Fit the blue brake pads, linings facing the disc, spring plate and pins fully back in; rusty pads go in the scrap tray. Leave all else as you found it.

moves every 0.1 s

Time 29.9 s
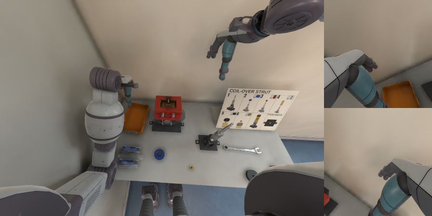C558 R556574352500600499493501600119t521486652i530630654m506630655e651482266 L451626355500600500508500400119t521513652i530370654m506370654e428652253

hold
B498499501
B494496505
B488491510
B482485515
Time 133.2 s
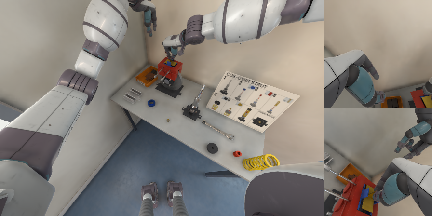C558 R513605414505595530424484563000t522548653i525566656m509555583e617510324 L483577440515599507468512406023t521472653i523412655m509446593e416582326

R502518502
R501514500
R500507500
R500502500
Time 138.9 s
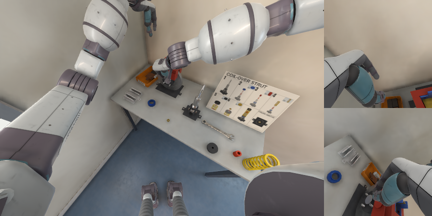C558 R503618384524591534418500558000t523548653i529563655m509555579e611513329 L483576440515599508468512406023t521472653i523412655m509446593e416582327

R511500519
R513501522
R515501523
R516502524
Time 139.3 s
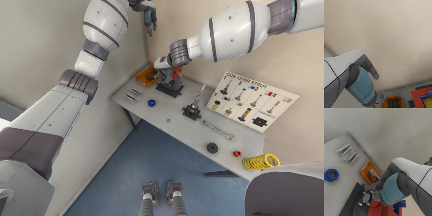C558 R505617388524591534418500558000t523548653i529563655m509555579e612512329 L483576440515599508468512406023t521472653i523412655m508446593e416582327

R517502525
R517502526
R516501525e506501497
R515500523e504503498
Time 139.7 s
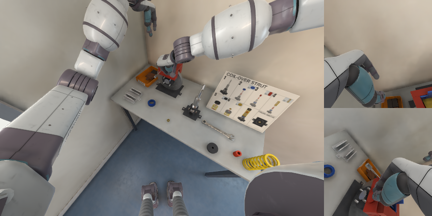C558 R509618394524591533418500558000t523548653i529563655m509555579e613512328 L483576440515599508468512406023t521472653i523412655m509446593e416582327

R512500518
hold
hold
hold
R505500507
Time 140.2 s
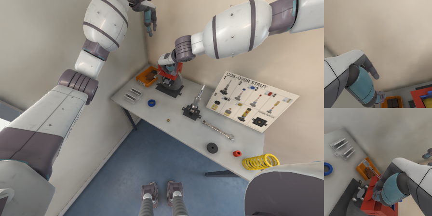C558 R510618396524591533418500558000t523548653i529563655m509555579e614513328 L483576440515599508468512406023t521472653i523412655m509446593e416582327

R503500505
R502500503
R501499501
hold
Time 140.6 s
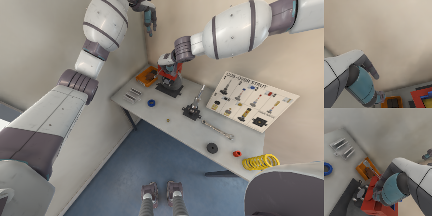C558 R510618395524591534419500558000t522548653i528563655m509555579e613513327 L483577440515599507468512406023t521472653i523412655m509446593e416582326

R501499502
hold
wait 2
R498499496
R493499489
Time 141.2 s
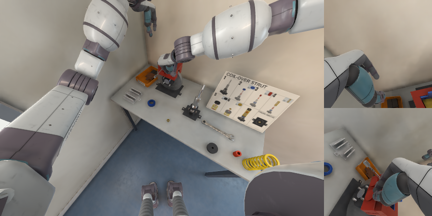C558 R510618395525591534419500558000t522549653i528563655m509555579e613513327 L483577440515599507468512406023t521472653i523412655m509446593e416582326

R485500475t501516495i500485494
R478501463i499487495
R473501454i500487495
R469500455e485505510
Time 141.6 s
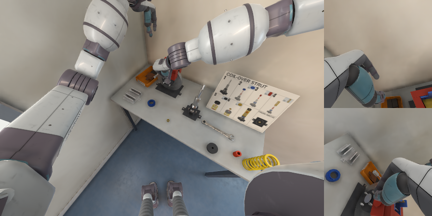C558 R503618384524591534419500558000t520550653i525564655m509555579e610514329 L483577440515599507468512406023t521472653i523412655m509446593e416582326

R465501475t502513496i502488496e479514515
R463501499e481536517
R471502514t502509497i501491497e490545513
R482501515t501501499i500501500m500500502e498539506
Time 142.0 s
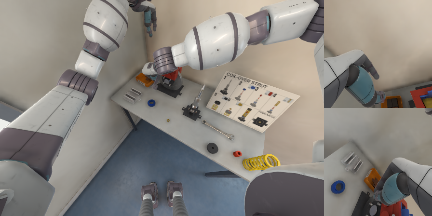C558 R489618377525591534419501558000t520549653i525564655m509555579e604525334 L483577440515599507468512406023t521472653i523412655m509446593e416582326

R493499510t501500499i500502500m500499506e500522502
Rm500499509
Rt501503499i500502500m500499508
Rt501504499i500501500
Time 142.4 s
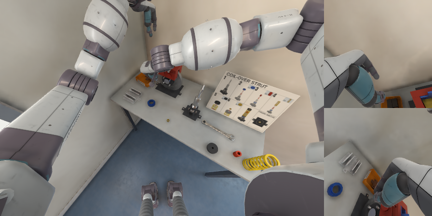C558 R487618379525591534419500558000t520546653i526563654m509554586e603531335 L483577440515599507468512406023t521472653i523412655m509446593e416582326

Rt501505499
hold
Rt501504499
R500500502i500503501
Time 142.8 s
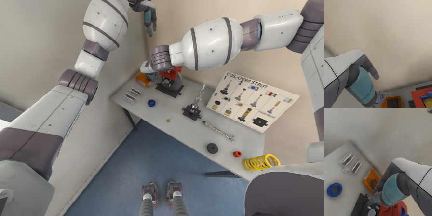C558 R487618379525591534419500558000t520547653i526562654m509554589e604530335 L483577440515599507468512406023t521472653i523412655m509446593e416582326

R501500505
R503501509
R506500513t501504499i501500500
R509500518m500500498e501487498
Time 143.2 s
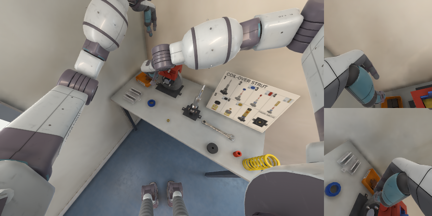C558 R487618382524591534418500558000t521547653i526563655m509554589e604530335 L483577440515599507468512406023t521472653i523412655m509446593e416582326

R514500526t501507498i501495498e502485497
R518500532t501514496i500491496m500500497
R520503533t502519494i501488495m500500496
R518504528m500500496
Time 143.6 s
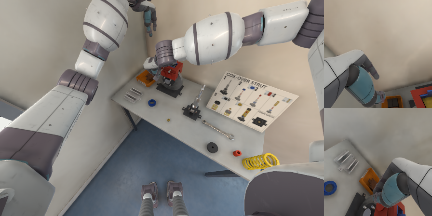C557 R491618390524591534418500557000t521544654i528558653m509554586e605527336 L483576441515599508468512406023t521472653i523412655m508446593e417583328

Rm500500496
Rm500500496
Rt502521494
Ri499490496m500501497
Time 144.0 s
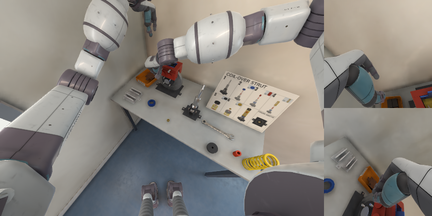C558 R492618391524591534418500558000t521544654i530558653m509554581e605526335 L483576440515599508468512406023t521472653i523412655m509446593e416582327

R508502512
R510501516
R513501521
R516500526
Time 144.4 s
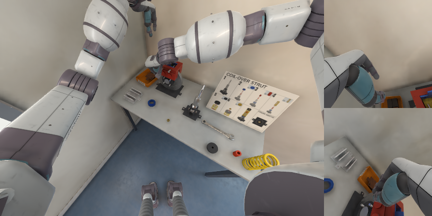C558 R492618393524591534418500557000t521546654i529559654m509555579e606526335 L483576440515599508468512406023t521472653i523412655m509446593e417582327

R519501528
R520502530
R521503531
R521503530e507502497
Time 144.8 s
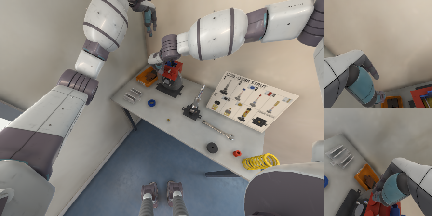C558 R496618399524591533418500557000t521546654i529559654m509555579e606525334 L483576440515599508468512406023t521472653i523412655m509446593e417583327

R520501527
R516501522
hold
hold
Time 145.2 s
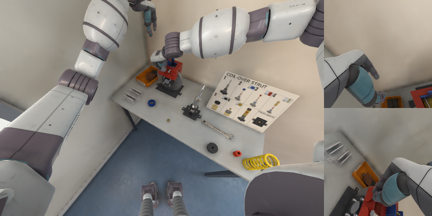C558 R499618403524591533418500557000t521546654i529560654m509555579e608525333 L483576440515599508468512406023t521472653i523412655m509446593e416582327

hold
R507501509
R505500506
R503500504
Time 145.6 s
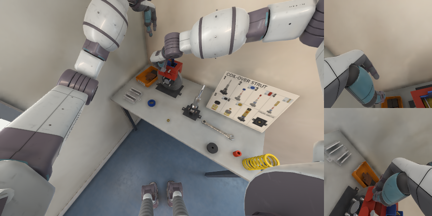C558 R498618403524591534418500558000t521546654i529560654m509555579e607525333 L483576440515599507468512406023t521472653i523412655m509446593e416582327

R501500502
R501500502
hold
hold
R503499504
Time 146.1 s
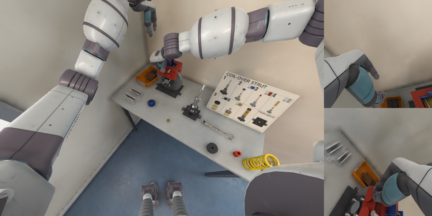C558 R498618402524591534419500558000t520546654i529560654m509555579e607525333 L483577440515599507468512406023t521472653i523412655m509446593e416582326

R504499507
R506499509
R507499511
R508500513
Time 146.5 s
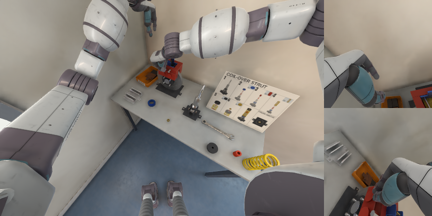C558 R499618403524591534418500558000t521546654i529560654m509555579e607525334 L483576440515599508468512406023t521472653i523412655m509446593e416582327

R509500515
hold
R509500514
hold
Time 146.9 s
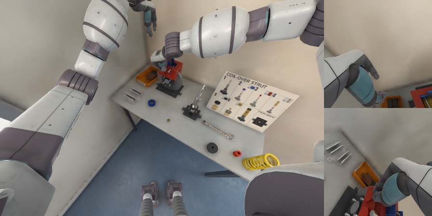C558 R499618404524591533418500557000t521546654i529560654m509555579e607525334 L483576440515599508468512406023t521472653i523412655m509446593e416582327

hold
hold
R510500515
R511500517
hold
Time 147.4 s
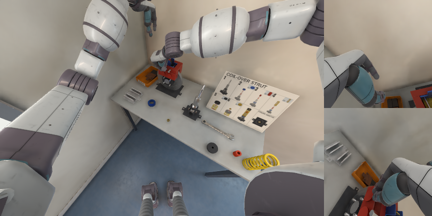C558 R499618404524591533418500557000t521546654i529560654m509555579e607524334 L483576440515599508468512406023t521472653i523412655m509446593e416582327

hold
hold
R507500511t501515496i498490496
R504498504t500505499i499497499
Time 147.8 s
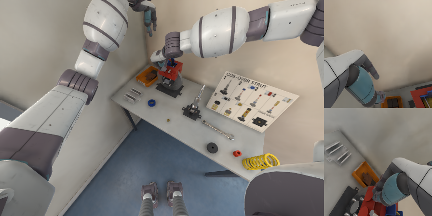C558 R499618404524591533418500557000t520546654i528560654m509555579e607524334 L483576440515599508468512406023t521472653i523412655m509446593e416582327

R501492491t501500500i501500500e505499497
R501482478t502499500i501500500e510493494
R508469469t501498500i501499500e519484487
R517460468t501498499i499506501m500499505e526477481
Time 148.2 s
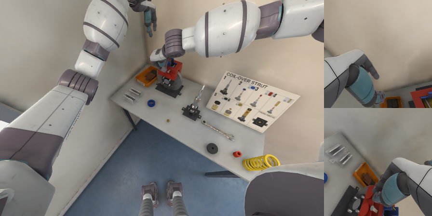C558 R499612395524591534419500558000t521544655i529560654m509555579e610522330 L483577440515599507468511406023t521472653i523412655m509446593e416582325

R523455473t501497499i498511501m500499508e531475476
R522461477t500494499i497513501m500498509
R517473484t500491499i496513500m499500508
R511482491t500490500i496512500m499501506
